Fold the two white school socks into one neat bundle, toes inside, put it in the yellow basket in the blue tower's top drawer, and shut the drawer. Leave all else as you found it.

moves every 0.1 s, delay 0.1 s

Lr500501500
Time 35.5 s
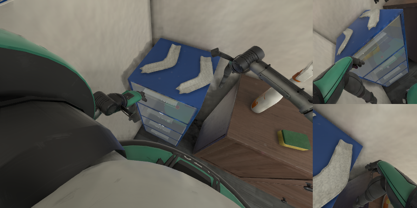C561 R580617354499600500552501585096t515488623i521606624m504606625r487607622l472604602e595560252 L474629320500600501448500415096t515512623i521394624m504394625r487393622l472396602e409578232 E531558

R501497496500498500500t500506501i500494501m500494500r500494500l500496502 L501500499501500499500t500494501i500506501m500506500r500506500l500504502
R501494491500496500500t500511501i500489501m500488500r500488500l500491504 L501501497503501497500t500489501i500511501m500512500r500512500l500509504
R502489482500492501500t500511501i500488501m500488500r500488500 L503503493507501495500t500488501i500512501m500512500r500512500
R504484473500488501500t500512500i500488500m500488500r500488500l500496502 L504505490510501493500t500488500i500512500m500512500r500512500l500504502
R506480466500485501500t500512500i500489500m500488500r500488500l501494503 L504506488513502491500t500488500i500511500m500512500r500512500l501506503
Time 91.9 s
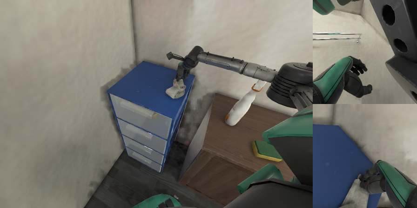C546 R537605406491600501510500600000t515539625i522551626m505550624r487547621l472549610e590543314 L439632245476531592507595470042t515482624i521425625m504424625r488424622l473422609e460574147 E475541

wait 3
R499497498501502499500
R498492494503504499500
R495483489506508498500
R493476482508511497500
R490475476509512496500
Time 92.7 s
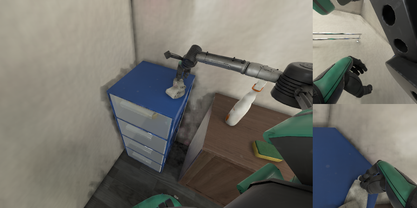C546 R535599401495599509520492598000t515539625i522551626m505550625r487547621l472549610e592541312 L438632245476531592507595470042t515482624i521425625m504424625r488424622l473422609e460574146 E475541

R488478472510513496500
R487483469510514496500
R486488468510514496500
R486494468510514496500
R487500470509514496500
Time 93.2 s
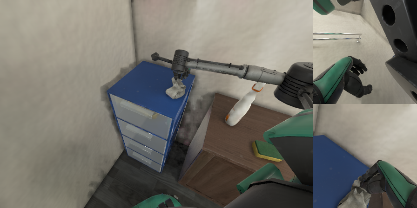C546 R529591386506596528542472586000t515539625i522551626m505550625r487547621l472549610e592542312 L438632245476531592507595470042t515482624i521425625m504424625r488424622l473422609e460574147 E475541

R489506475508513496500e483507510
R491510481506512497500
R494509488501509500500t501513495i498494497m500500499r500503501l500504500
R497507493495505504500t500502498i499503499m499506500r500509501l499508500
R500502498490503507500t500495500i499509500m499510501r500514501l500513500
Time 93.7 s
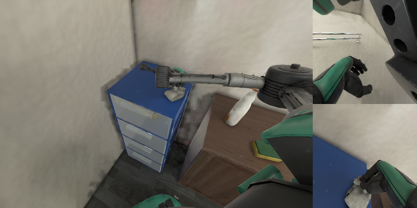C546 R526594377513594532556467575000t514539624i521552626m504552624r487551622l472552609e585546316 L439632245476531592507595470042t515482624i521425625m504424625r488424622l473422609e460574147 E475541

R502499501487501510500t501493500i500513500m500510501r500511500l500509500
R502497503486500511500i500509500m500506501l500506500
R502497503486500510500t500497500i500502500m500502500l501503500
R503493504487500510500
R503488504488500509500
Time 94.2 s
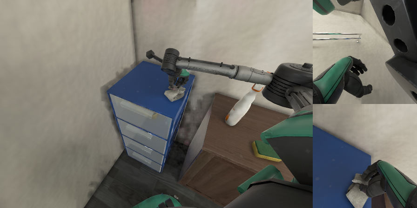C546 R526593377495600508561497579014t515533624i521561626m504561625r487562622l473563609e589543314 L439632245476531592507595470042t515482624i521425625m504424625r488424622l473422609e460574147 E475541

R503487504491500507500
R503488503494500505500
hold
hold
hold
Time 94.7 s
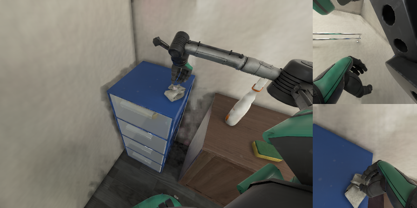C546 R527589378488599498561509579014t515533624i521561626m504561625r487562622l473563609e590542314 L438632245476531592507595470042t515482624i521425625m504424625r488424622l473422609e460574147 E475541

R501501507498497500500
R502502514495494500500
R503505521492492501500
R504509524491492501500e487499508
R503516519494494500500e489501506
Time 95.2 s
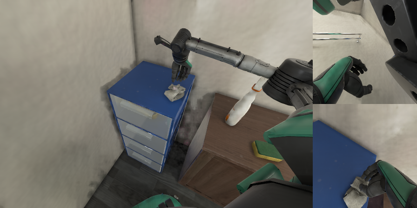C546 R528591386487598486552519583014t515533624i521561626m504561625r487562622l473563609e586542316 L438632245476531592507595470042t515482624i521425625m504424625r488424622l473422609e460574147 E475541

R502521509497497500500e494504503
R498518497
R495510490
R492503485
R491499482
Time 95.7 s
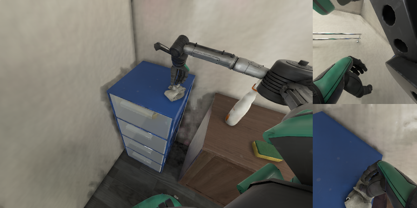C546 R526598384488598483550521584014t515533624i521561626m504561625r487562622l473563609e585543316 L438632245476531592507595470042t515482624i521425625m504424625r488424622l473422609e460574147 E475541

R490495481
R489493481
R488493480
R487494479
R487496478
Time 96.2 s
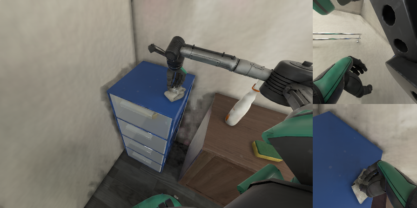C546 R520595373488598483550520584014t515533624i521561626m504561625r487562622l473563609e586543315 L439632245476531592507595470042t515482624i521425625m504424625r488424622l473422609e460574147 E475541

R487498479
R490499482
R492500487
R496500493
hold
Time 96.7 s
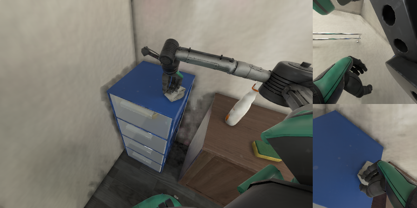C546 R516595365488598483550520584014t515533624i521561626m504561625r487562622l473563609e586544316 L439632245476531592507595470042t515482624i521425625m504424625r488424622l473422609e460574147 E475541

hold
hold
R500494500500497500500 L499498505501504500500
R500488501501493501500t500497500i500503500m500503500r500502500l500503500 L497496511502509500500
R502485503502487501500t500492500i500508500m500508500r500508500l500508500 L493493520504516500500
R504485504503481501500t500489500i500511500m500511500r500510500l500510500 L492491527505521500500
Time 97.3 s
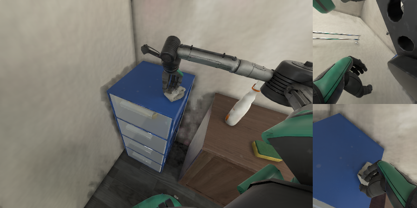C546 R516591366489598483541520589020t515529624i521564626m504565625r487565622l473567610e588542315 L438630250488528595504596473042t515482624i521425625m504424625r488424622l473422609e452576148 E475541

R505490505504476502500t500492500m500508500r500508500l500508500e520490488 L491490533506525499500
R507495506504473503500 L492490536506525499500
R508498506504472503500 L497490538505522500500
R508498506504472503500 L503491539504517500500
R508498506504472502500 L512493541503510500500
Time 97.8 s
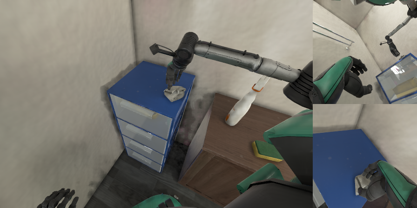C546 R519588369493599486492514599036t515522624i521572626m504573625r487573622l473575610e598539307 L437625270528518594495598483042t515482624i521425625m504424625r488424622l473422609e429586161 E475541

R508498507504472502500 L518494543501505500500
R508498507504472503500 L522495544500503500500
R508498506504472503500 L523495544500503500500
R508499506504472503500 L523495544500502500500
R508498507505473503500 L523495544500502500500
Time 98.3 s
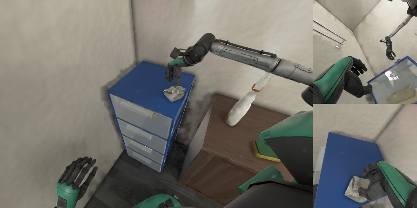C546 R523587372495599489443506582036t515522624i521573626m504573625r487573622l473575610e604538302 L449622294535516592494599485042t515482624i521425625m504424625r488424622l473422609e430597176 E475541

R508498506504473503500 L523495544500502500500
R507499505504475502500 L523495544500502500500
R505499504503481501500 L523496544500502500500
R503500502502488501500 L523496544501502500500
R501500501501494501500 L523495544501502500500
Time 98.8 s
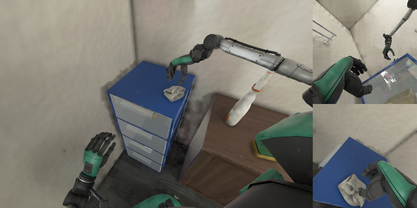C546 R526586375494600493416499554036t515522624i521573626m504573625r487573622l473575610e603539302 L461620317540515591494599487042t515482624i521425625m504424625r488424622l473422609e434603197 E475541

R501499500500498500500 L523495544500502500500
R500499500 L522495542500502500500
L520496539500502500500
L515497529
L510497519
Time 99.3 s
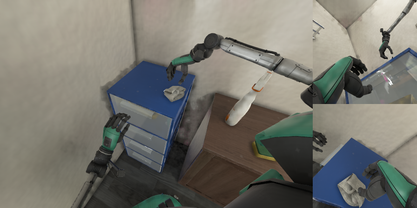C546 R526586375494600493415499553036t515522624i521573626m504573625r487573622l473575610e603539303 L472618338543514589494599488042t515482624i521425625m504424625r488424622l473422609e440604218 E475541

L505498509
hold
hold
hold
L501500504500501500500
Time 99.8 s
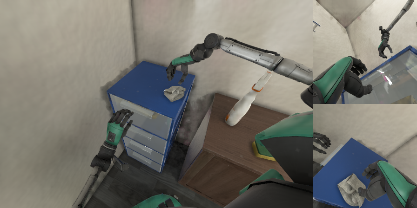C546 R526586375494600493415499553036t515522624i521573626m504573625r487573622l473575610e603539303 L473618341543514589494599487042t515482624i521425625m504424625r488424622l473422609e441604221 E475541

L504500509
L507500515
L509500519
L509500518
L508500515t500497500i500502500m500502500r500503500l500503500
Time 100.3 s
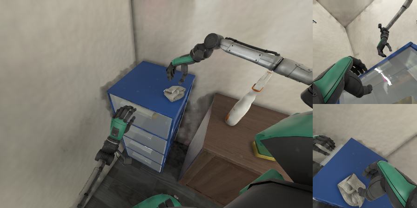C546 R526586375494600493415499553036t515522624i521573626m504573625r487573622l473575610e603539303 L477618349544514589494599488042t515482624i521425625m504424625r488424622l473422609e444601230 E475541

L505499510t500495500i500504500m500504500r500505500l500505500
L503499506t500495500i500504500m500504500r500505500l500505500e497497508
Lt500495500i500504500m500504500r500505500l500505500e495498504
Lt500496500i500504500m500504500r500505500l500505500
Lt500496500i500501500m500504500r500505500l500505500
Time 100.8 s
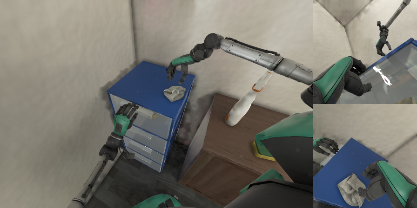C546 R526586375494600493415499553036t515522624i521573626m504573625r487573622l473575610e603539303 L479617352544514589494599488030t515475624i521430625m504430625r488431622l473430609e443600234 E475541

L500501500t500496500i500499500m500499500r500499500l500505500
Lt500495500m500499500r500499500l500505500
Lt500495500l500505500
Lt500496500l500499500
Lt500496500l500499500
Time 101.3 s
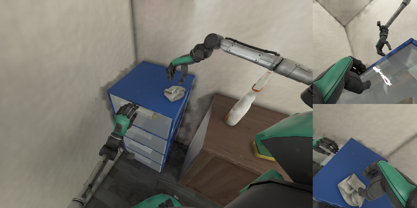C546 R526586375494600493415499553036t515522624i521573626m504573625r487573622l473575610e603539303 L479617352543514589494599488024t515468624i521429625m504429625r487430622l472434609e443600234 E475541

Lt500496500
Lt500496500
Lt500496500
Lt501485495i500508499m500505499r500504499
Lt504470485i499517495m500509497r500506498
Lt506460475i499524492m500513495r501508498l500502500
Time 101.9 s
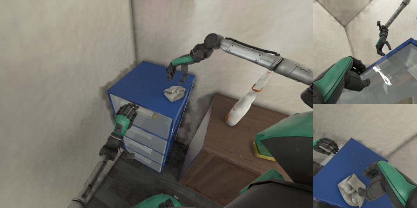C546 R526586375494600493415499553036t515522624i521573626m504573625r487573622l473575610e603539303 L479618352543514589494599488018t515463624i521430625m504430625r487430622l472432609e444600234 E475541

Lt506461476
Lt506461477m501513496l501504499
hold
L498500496
L496500492m500512496l500503500
